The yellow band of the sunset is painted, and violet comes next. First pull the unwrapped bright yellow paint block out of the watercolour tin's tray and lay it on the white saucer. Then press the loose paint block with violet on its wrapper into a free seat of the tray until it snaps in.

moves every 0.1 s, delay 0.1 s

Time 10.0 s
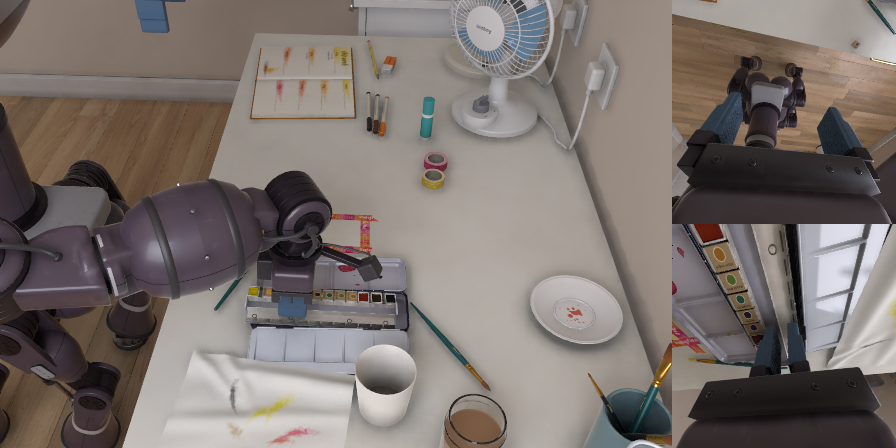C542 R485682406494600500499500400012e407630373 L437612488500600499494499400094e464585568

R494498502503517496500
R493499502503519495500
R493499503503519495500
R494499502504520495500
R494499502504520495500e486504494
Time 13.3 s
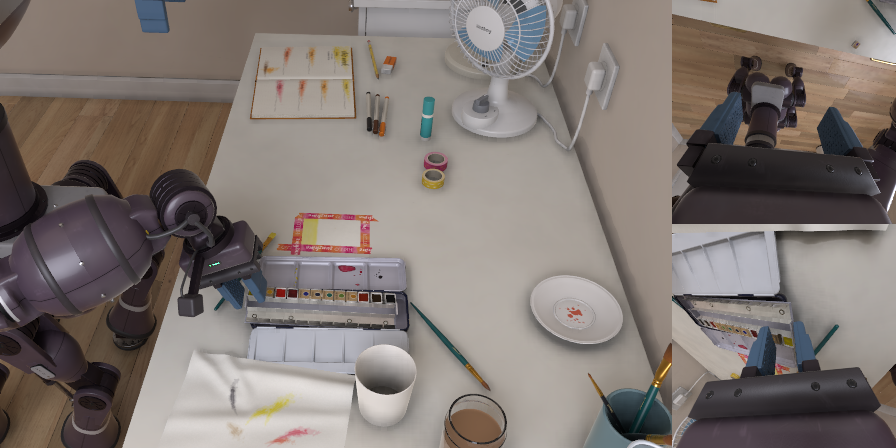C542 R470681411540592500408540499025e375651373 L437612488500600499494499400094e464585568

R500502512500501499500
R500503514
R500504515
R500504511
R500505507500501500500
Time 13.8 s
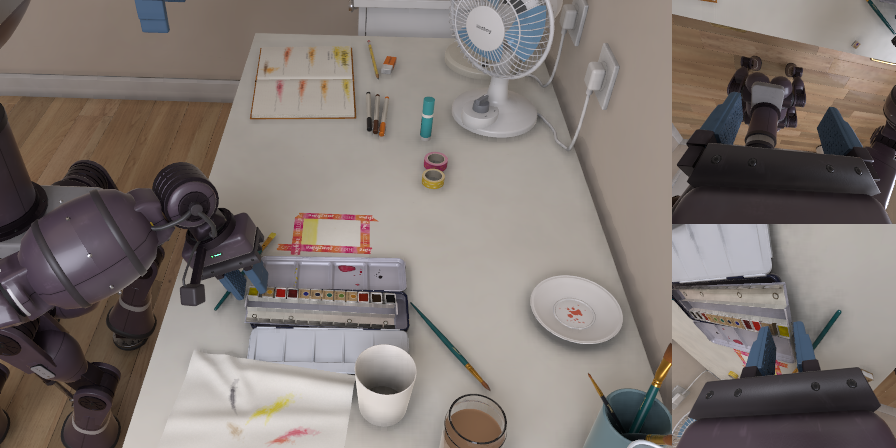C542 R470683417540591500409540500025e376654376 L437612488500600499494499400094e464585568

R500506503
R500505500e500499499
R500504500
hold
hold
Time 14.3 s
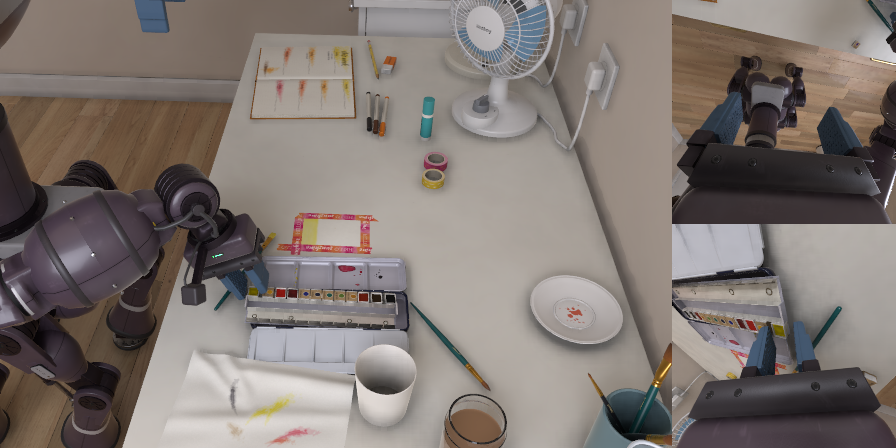C542 R470684418541591499409541501025e376654377 L437612488500600499494499400094e464585568

hold
R500502500500500500475
hold
hold
hold
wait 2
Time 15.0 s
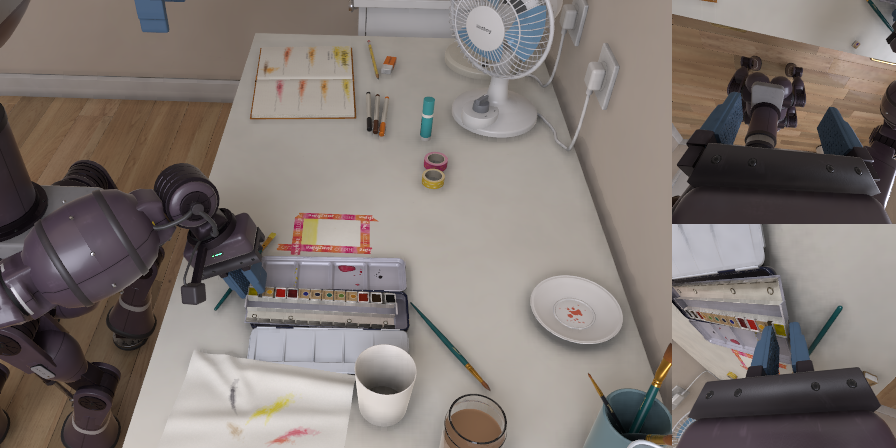C542 R470684418541591499409541501016e376654377 L437612488500600499494499400094e464585568

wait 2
R500503499495499501500
R500503498489499501500
R500503498486499501500
R500502498485500501500
R500503499486499501500
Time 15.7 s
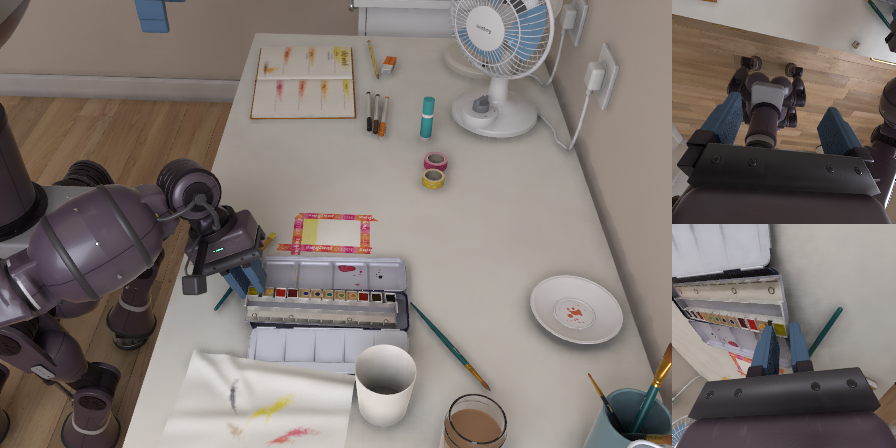C542 R471683417541590487409541494005e380653377 L437612488500600499494499400094e464585568

R499506499489500502500
R500506499494500502500
hold
hold
R500501500500500500500
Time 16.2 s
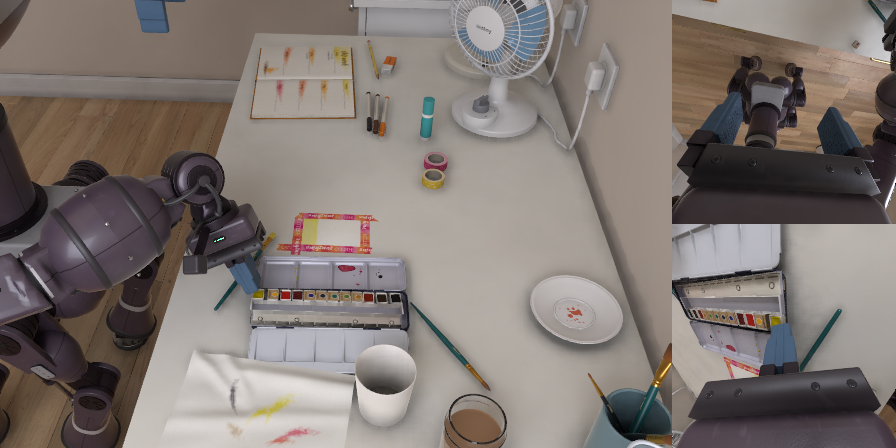C542 R470683417541588475409539489000e382653377 L437612488500600499494499400094e464585568

hold
hold
L500500500
hold
R501500499
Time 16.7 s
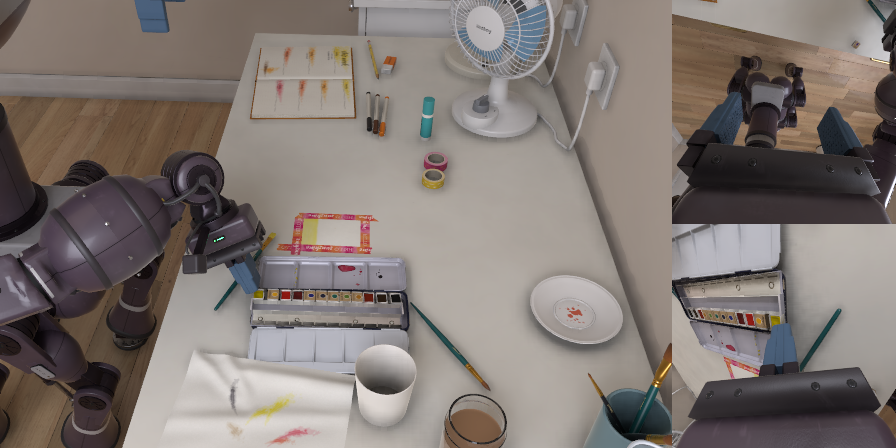C542 R470683417541588475409539488000e382653377 L437612488500600499494499400094e464585568

R501499499
R501497500501500500528
R500495500504500501500
R501495500508500501500
R502497499512500502500
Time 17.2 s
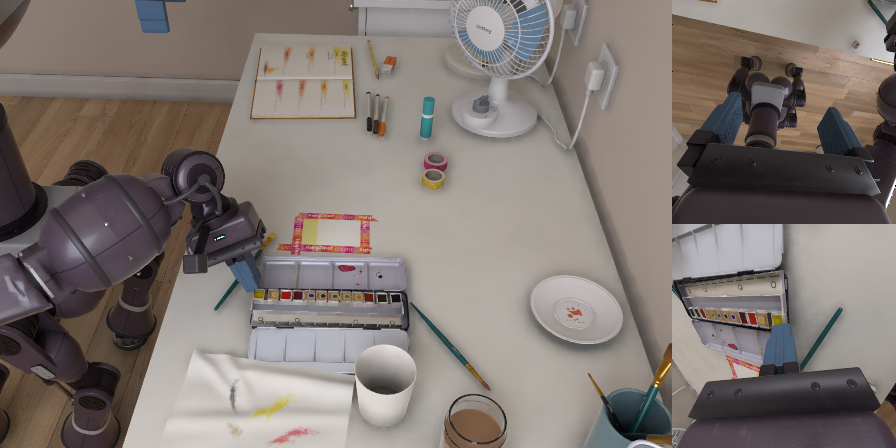C542 R471682417540589479408539491000e382653377 L437612488500600499494499400094e464585568

R502499499516500502500
R502499498518499502500
R502499498517499502500e492499497
R502499499513500502500
R502500499509500502500
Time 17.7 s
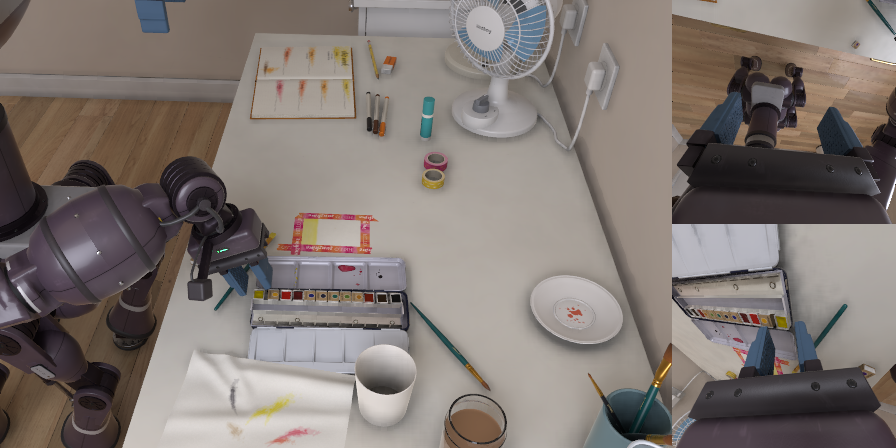C542 R472681416537593504407537500028e379653376 L437612488500600499494499400094e464585568

R500500500505500501500
hold
R500500500
hold
hold
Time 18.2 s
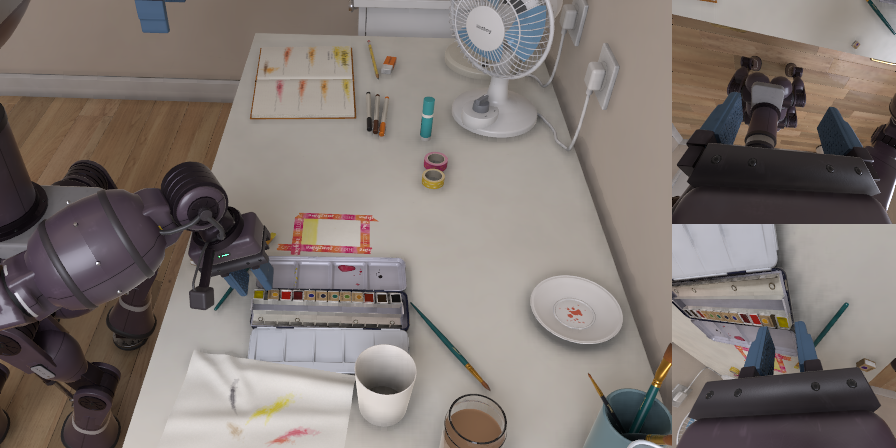C542 R472681416536593508407536502028e378653376 L437612488500600499494499400094e464585568

hold
R500501500
R499503500
R499506500
R499508500500500499500
R500508501
R500506501
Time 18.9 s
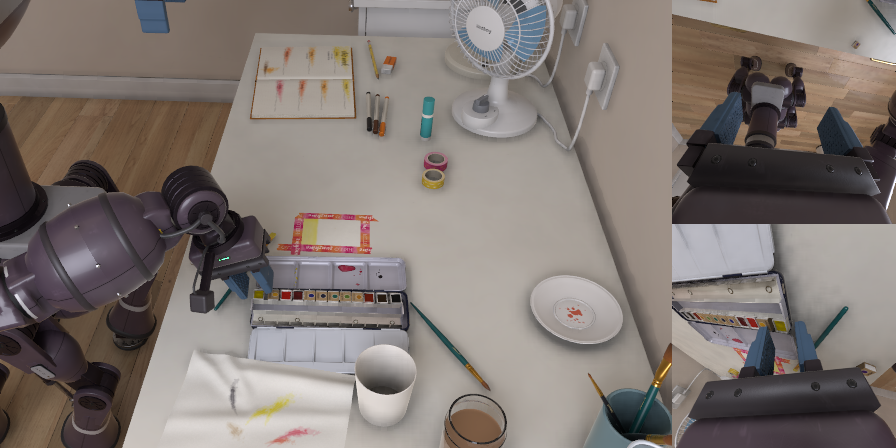C542 R472683416536593508407536502028e377654377 L437612488500600499494499400094e464585568

R500504500
R499503500
R497502500
R496502500
R496502500
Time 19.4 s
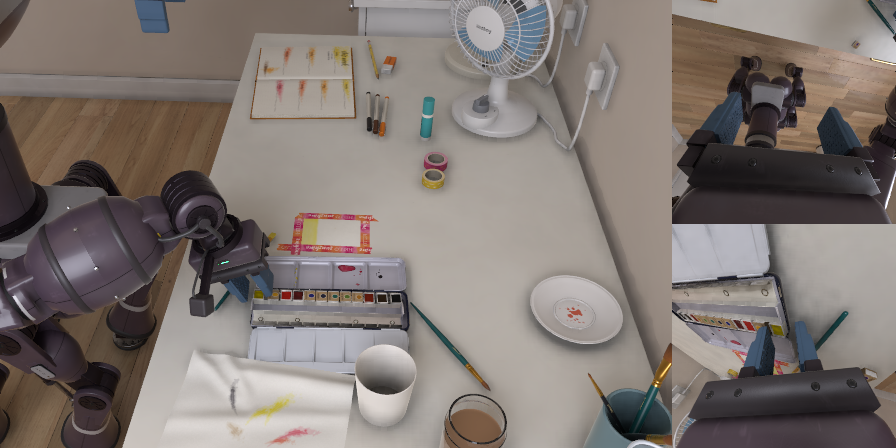C542 R471684416537593508407537502028e376654377 L437612488500600499494499400094e464585568

R497501500
hold
hold
R500501500500500500481
hold
hold
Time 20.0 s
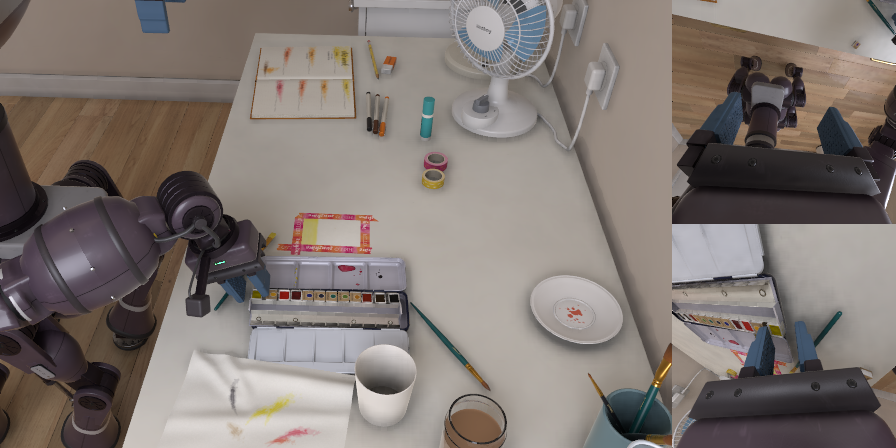C542 R471684416537592508407537501028e375654377 L437612488500600499494499400094e464585568

hold
hold
hold
hold
hold
R499502500500500507500
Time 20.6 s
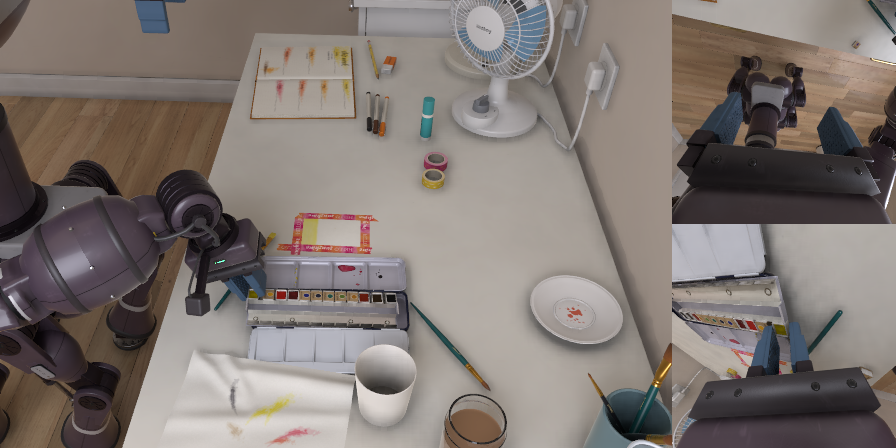C542 R471684416538592508407538501016e376654377 L437612488500600499494499400094e464585568

R499501500500500512500
R499500500500500517500
R499500499500500518500
R500500499500500520500
R500499499500501518500
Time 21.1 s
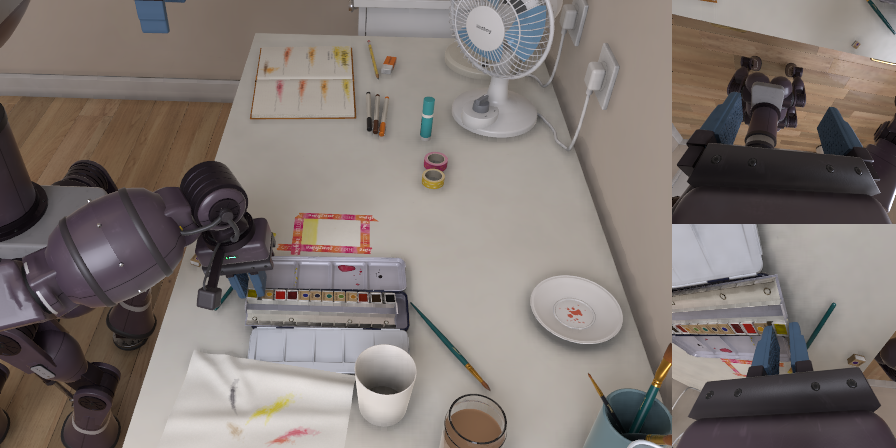C542 R470683416513599507401513501016e387651378 L437612488500600499494499400094e464585568

R500498500500501512500
R500497500500500505500
R500493500
R500490500
hold
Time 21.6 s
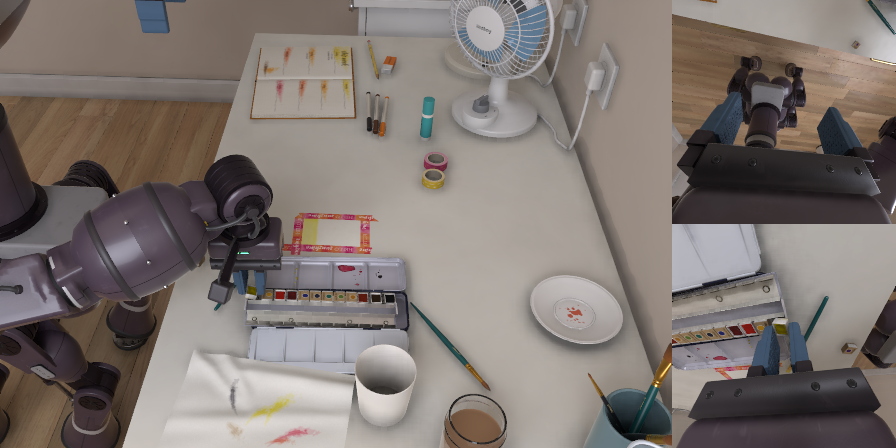C542 R470680416502600507400502501015e391650379 L437612488500600499494499400094e464585568

R500498500
hold
R500500500
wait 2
R501497500
R505494500500500499500
R517491499500501496500
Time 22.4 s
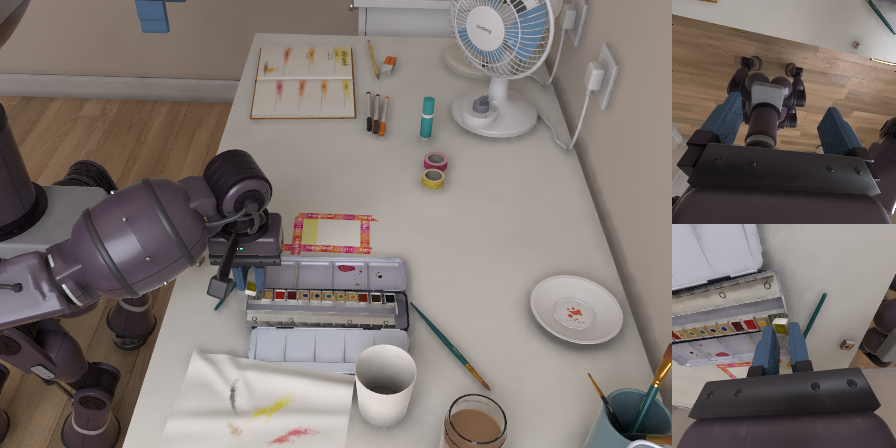C542 R470680416502600507400502501015e392650378 L437612488500600499494499400094e464585568

R530492498499502492500e515494502
R544495496499503487500
R553498495499503484500
R558499495499503483500
R560499496498503483500
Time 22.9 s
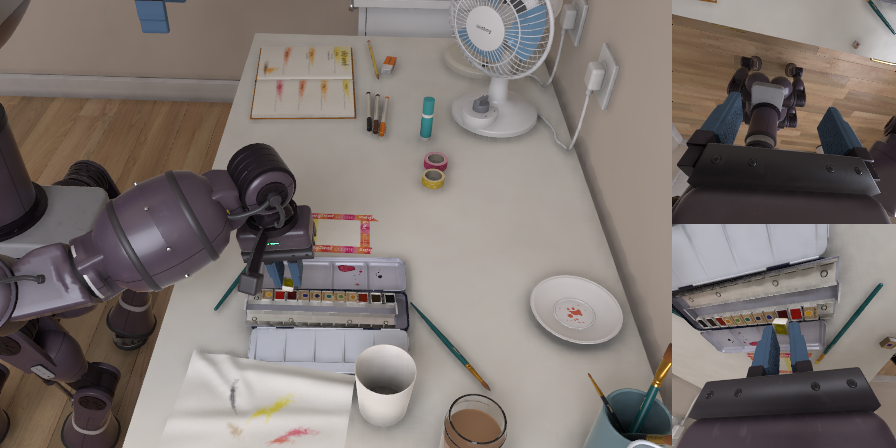C542 R489676415520598506402520505015e402648383 L437612488500600499494499400094e464585568

R560499496498504482500
R559499495499504482500
R559499495499503482500e525496518
R558499495498503483500e526494519
R552499496498503484500e524494519
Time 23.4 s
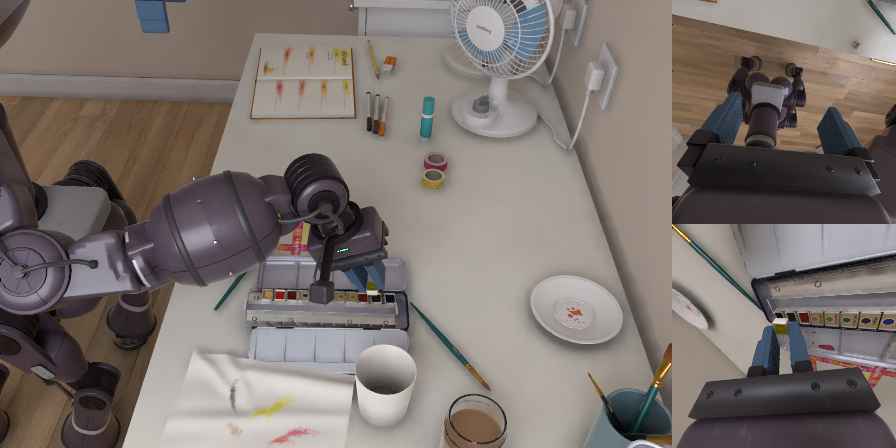C542 R519676413547588502412547510015e415646392 L437612488500600499494499400094e464585568

R544499497499503486500
R531498497499502490500
R519499498499501494500
R509500499
hold
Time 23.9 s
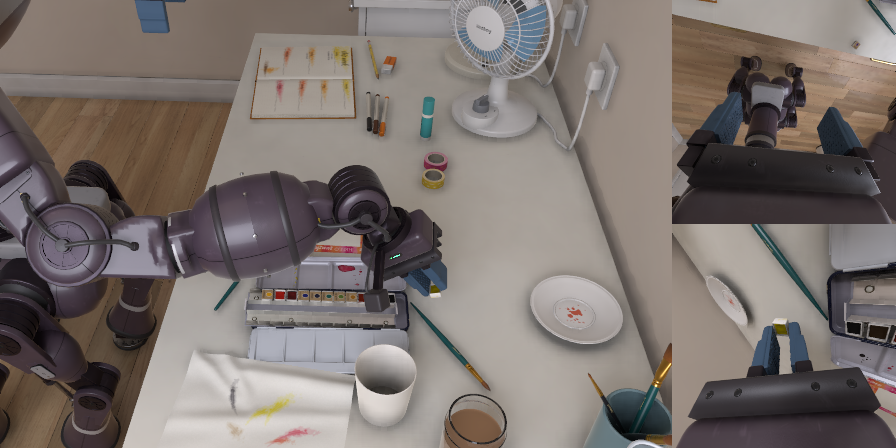C542 R536676411562579498422561511016e422644398 L437612488500600499494499400094e464585568

hold
hold
R500500500
R500498500500501499500 L500503500
Re501506495 L501507500500500501500e504509498
R500498500e502511492 L501511500e508516497
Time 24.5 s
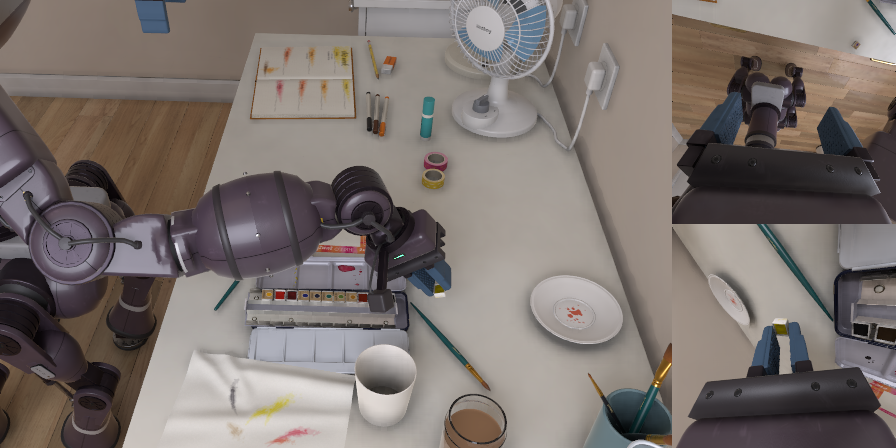C542 R536675412563578498423562512016e422644398 L437613488500600499494499400094e464586568

Re504516490 L502515500e512522494
Re505518489 L501516499e514523493
R500495500e506520487 L499518500500500500500e516526492
Re507522487 L500520500500500501500e518528491
R502499501500499500500e509524487 L501522500e519531489
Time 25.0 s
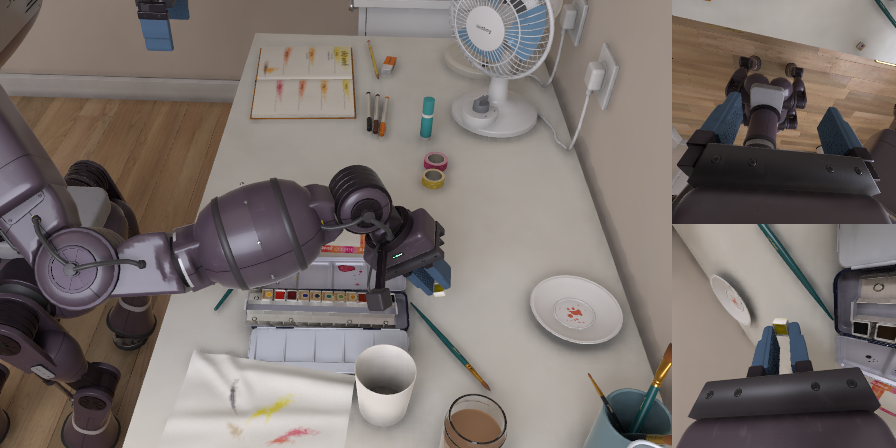C542 R536675411563578498423562512016e424654392 L437621488498600499494499400094e471599565

Re510524487 L501522499e519530488
R500498500e510523488 L499521499e518529487
Re510522489 L499520500e517527488
R500501500e510521491 L499518500e515524488
Re510518493 L500516500500500499500e514520489
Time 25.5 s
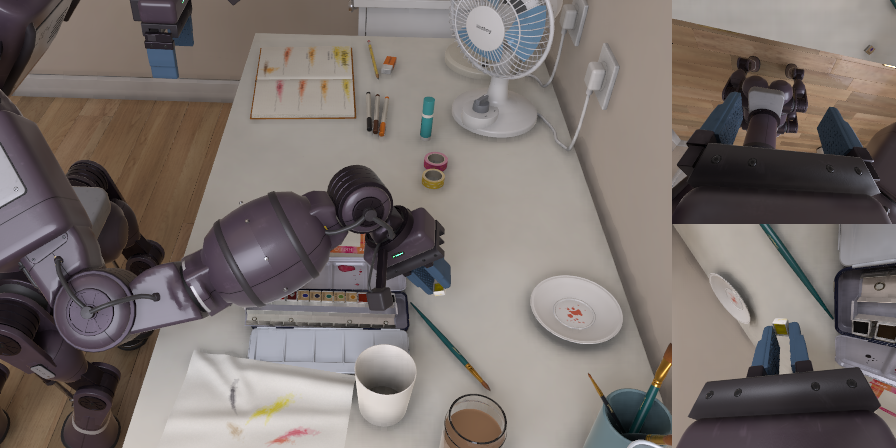C542 R536675411563578498423562512016e429666387 L437632488498600499494499400094e480614559

R500500501e508515494 L499513500e511516491
R500501501e507512496 L499511500e509512493
Re505509497 L499508500500500499500e506507495
Le504501497
hold
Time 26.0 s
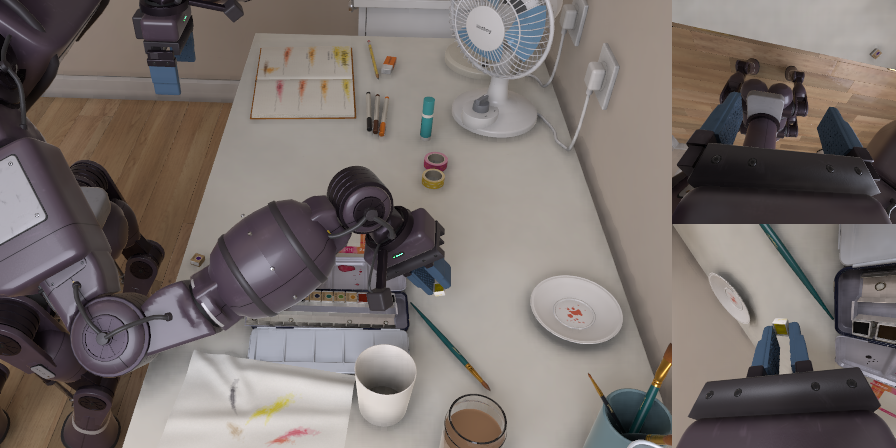C542 R537675411563578498423562512016e432671384 L437638488500600499494499400094e484619555

L500500500
R500504500500500501500
hold
hold
R507503499
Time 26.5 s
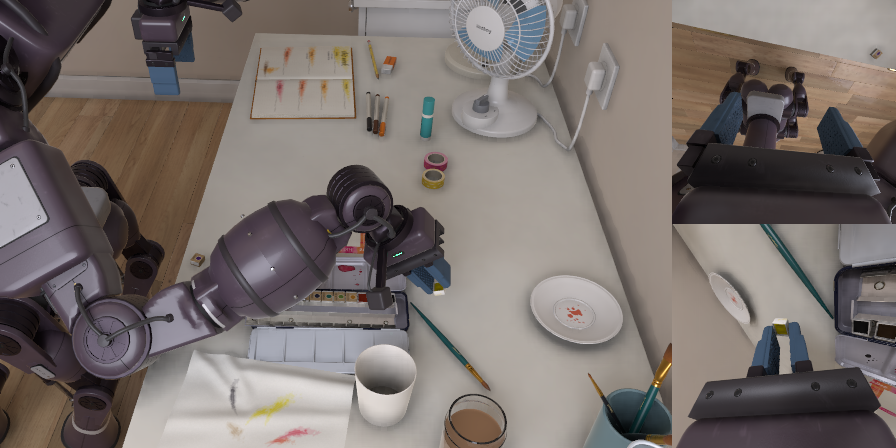C542 R536675411563578498423562512016e432671384 L437637488500600499494499400094e485618555

R516504499
R531504498
R543504497
R551503496
R553504497501500500500
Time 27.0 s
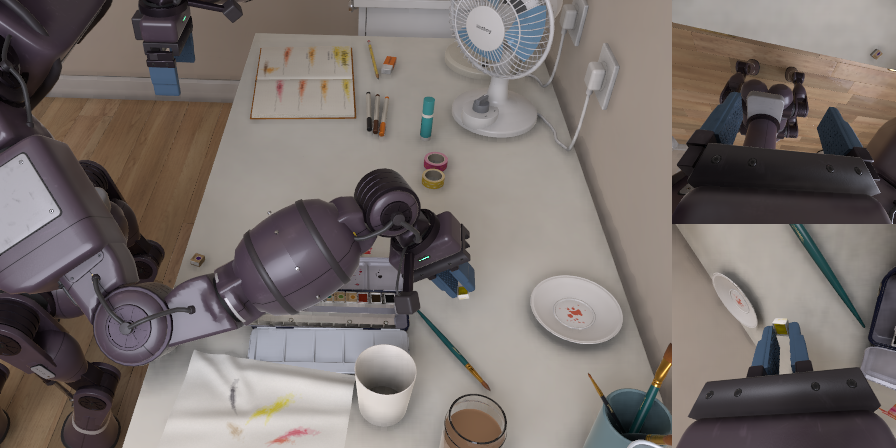C542 R550676411562578498422562512015e444667392 L437638488500600499494499400094e485618555

R553504496e539473529
R551504497e538469530
R544502497
R535503498500501500500
R525502498
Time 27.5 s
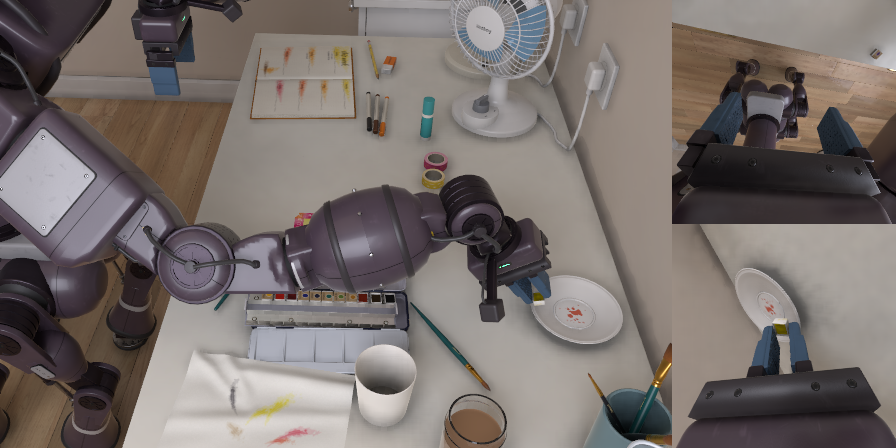C542 R574678409562579499422561512015e461653407 L437638488500600499494499400094e484618556

R515502498
R507501499
hold
hold
hold
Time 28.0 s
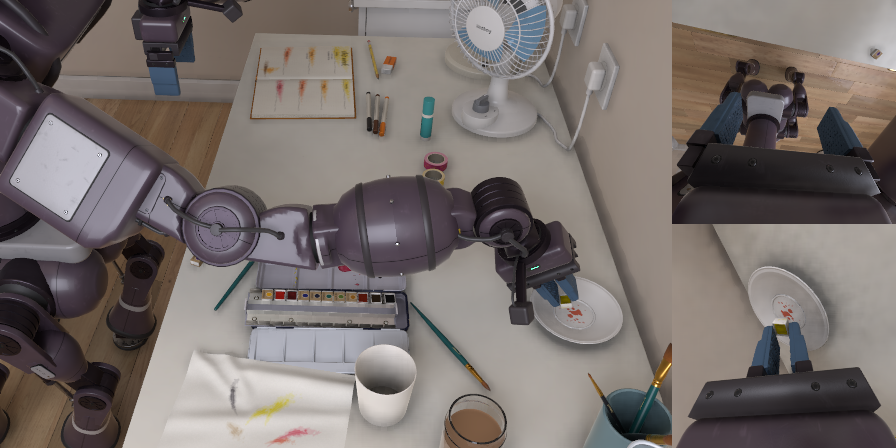C542 R580678409562579498422561512015e465648411 L437638488500600499494499400094e484618556

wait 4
R500501499
hold
hold
hold
R503503500
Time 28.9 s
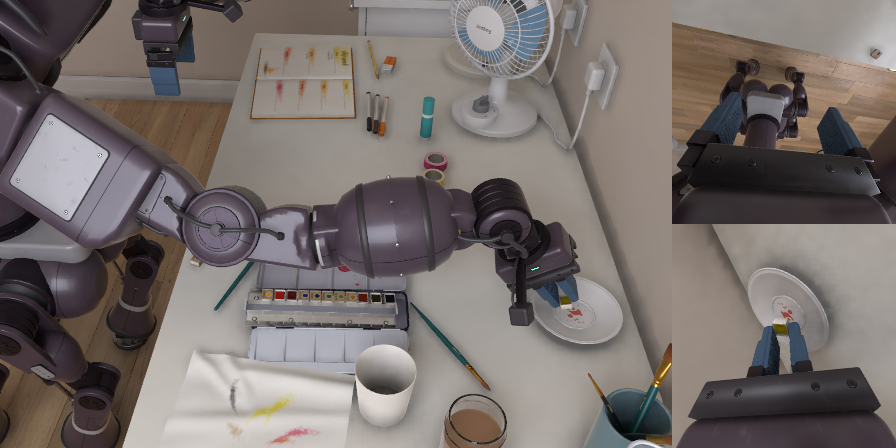C542 R580679409562579498422561512015e465648411 L437638488500600499494499400094e484618556

R507506499
R512509499
R513510498
R510510499
R504509499
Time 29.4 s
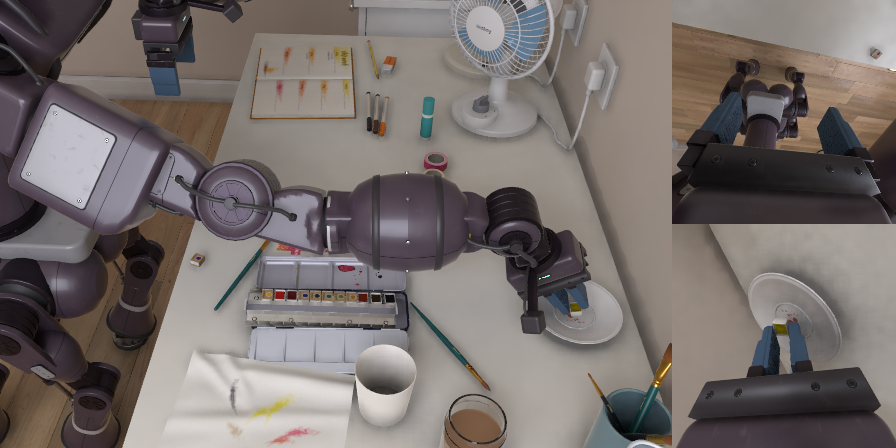C542 R585683408562579499422561512015e470640418 L437638488500600499494499400094e484618555

R502507500
R501505499500500500510
R501502500500500499505 L500500500
hold
hold
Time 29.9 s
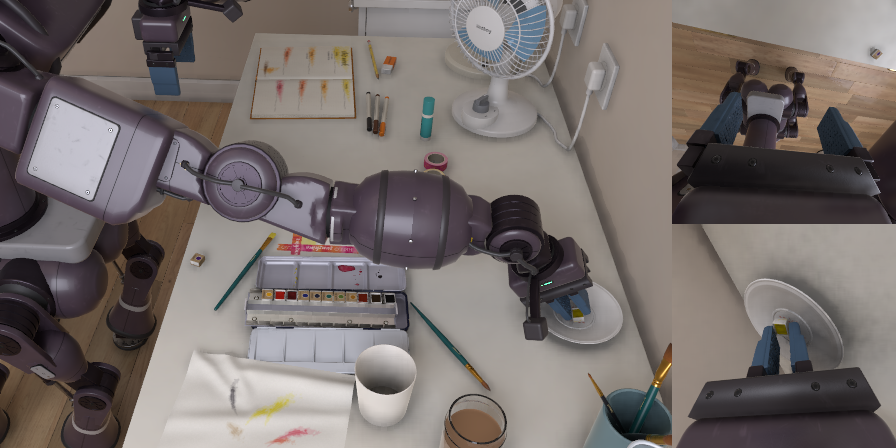C542 R585685408562578498423562512015e471638420 L437638488500600499494499400094e484618556

hold
hold
hold
hold
R498497500
R495492501
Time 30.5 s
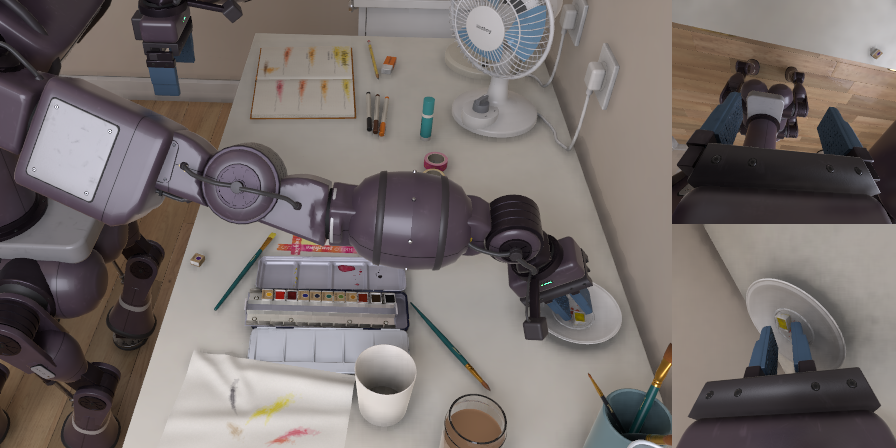C542 R585684408562578498422562512021e471639419 L437638488499600499494499400094e484618556

R490485501501500501500
R483481502501500502509
R473485504503500503500
R463493506504501505500
R454498509506501507500e470532468
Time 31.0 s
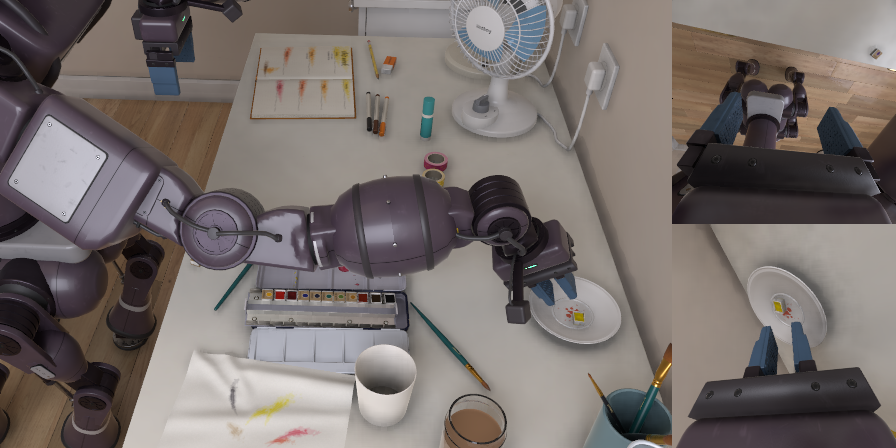C542 R575677410559581500420558515030e462653407 L437638488499600499494499400094e484618556

R447498511507501508500e467530468
R442499511507501508500e466528471
R441501512508501509500e467526476
R446501511507501508500e470521480
R452501509507501508500
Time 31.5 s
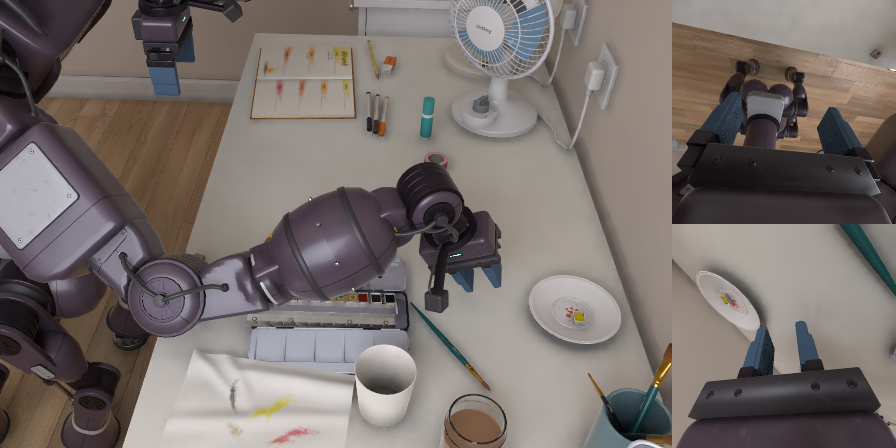C542 R547677415548587509414545523029e445666393 L437638488499600499494499400094e484618556

R464500507505500506500
R476500505504500504500
R488501502
R496501501501500502500
R499500501500500501500
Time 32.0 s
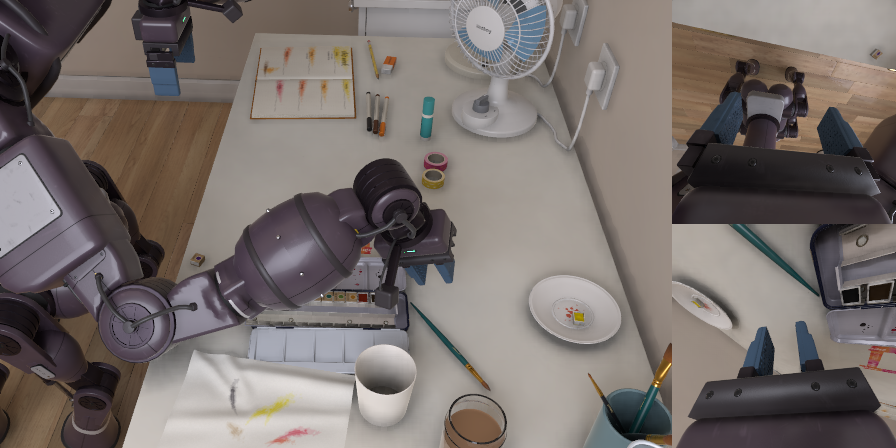C542 R536677417543589514412539526029e439670390 L437638488499600499494499400094e484618556

hold
hold
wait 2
R501500500
hold
hold
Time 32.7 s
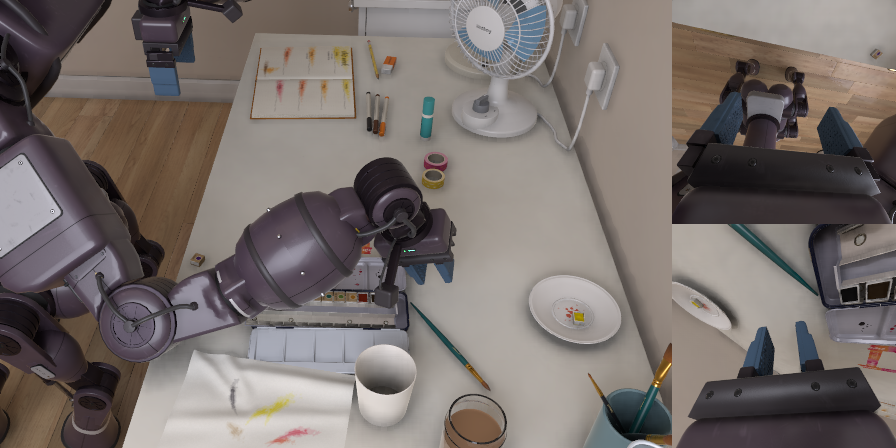C542 R536677417543589513412539526029e439670390 L437638488500600499494499400094e484618556

hold
R500501500
R500502500 L500497500500500499500e499493501
R500503500e497494502 L500492500e497485503
Re495489504 L499487500e494478506
Re493486505 L498485500e491475509
R500503500500500501500e492483507 L499483500500500499500e488473510
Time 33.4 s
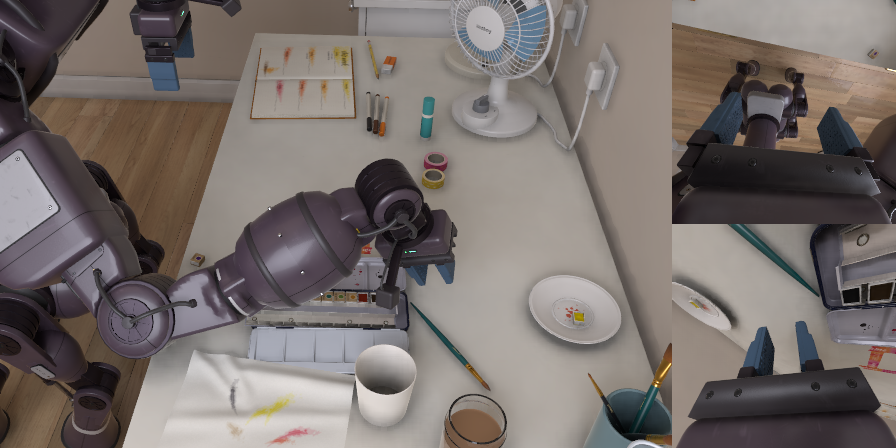C542 R536677417543589513412539526029e438666391 L436634488501600499494499400094e482610558

Re491480509 L500481500e486471511
Re490478510 L500479500e484469513
Re489476511 L499478501e483468514
R499502500e490475512 L500479500e481469513
R499501499e491474512 L500480500e481471512
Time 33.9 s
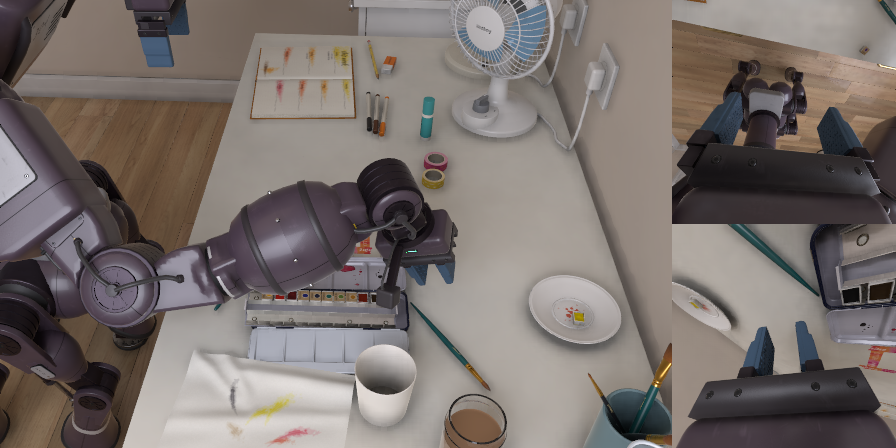C542 R536677417542590513411538526029e433655397 L436623488502600499494499400094e474595563

Re492475512 L500481500e482474511
R500500500e494477511 L501483500e484477510
R500500500e495480510 L501487500500500501500e486482508
R500499500500500499500e496484508 L502491500e489488506
R500497499e497488505 L501494500500500501500e492493504
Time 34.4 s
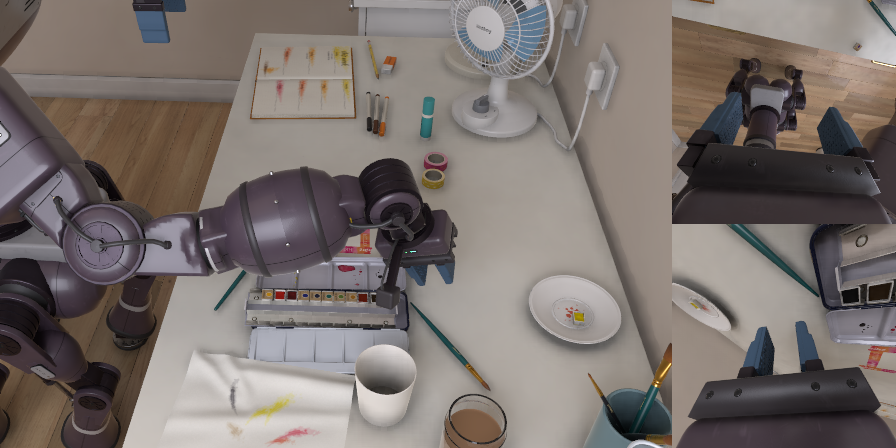C542 R536677417542590513411538525029e431645401 L436615488501600499494499400094e468585567

L501497500500500501500e496498502
R501499500 L501500500
hold
hold
hold
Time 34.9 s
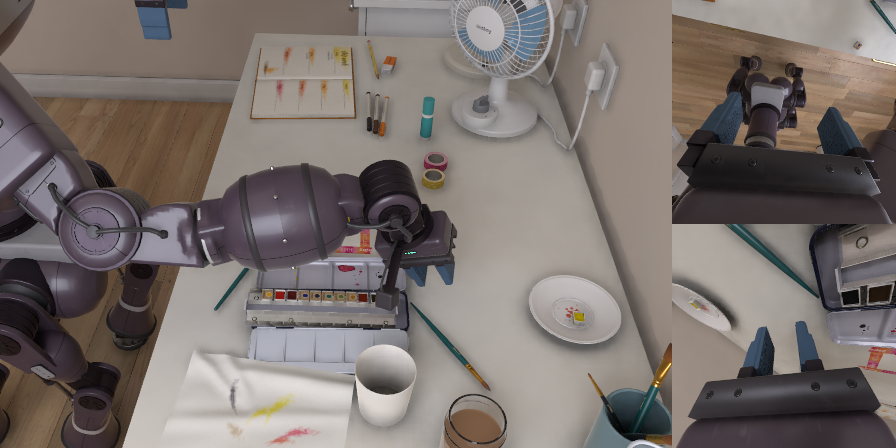C542 R536677417543589513411539525029e430642403 L437614488499600499494499400094e466584568

hold
R492500502501501501500
R482500504502501502500
R465500506504501504500
R453499509505501505500
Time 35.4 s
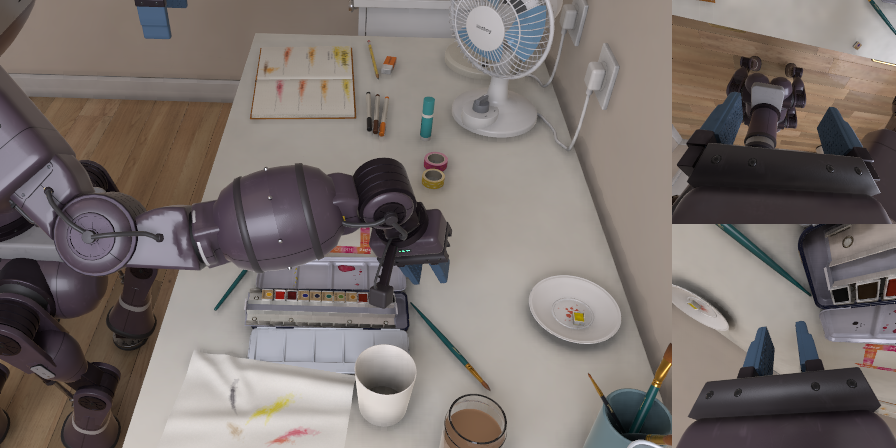C542 R531677418542590515411537527029e425646400 L437614488500600499494499400094e466584568

R443501512506501507500
R440500512506501507500
R439500513506501508500e459519483
R439501513506501508500e459517484
R439501513506500508500
